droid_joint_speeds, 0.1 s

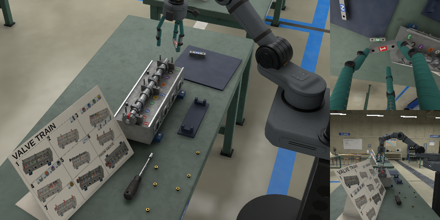R joints 30 -8 47 60 -18 84 -109, 651 -233 177, 8 8 -99, -87 49 -3, 88. Torso joints 756. Base. Camera 58 1404 1320, 27 -70 -66, -93 -36 1

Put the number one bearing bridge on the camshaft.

[-0.32, 0.00, -0.48, 0.32, -0.14, 0.12, 1.28, 0.37, 0.000, 0.000, 0.000, 0.00]
